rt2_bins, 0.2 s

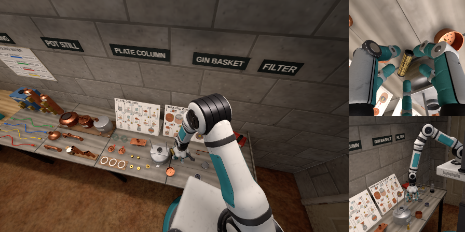R 350 320 891, 0 0 -100, -28 96 0, 61, tips 0 -31 147, 29 -9 147, 18 25 147, -31 43 149, -29 -9 147. Base. Camera 11 221 1812, 57 25 -79, 41 -91 0

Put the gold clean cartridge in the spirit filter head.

0 128 130 124 133 123 124 153 128 128 128 128 128 128 128 128 128 127 129 128 128 128 128 128 128 128
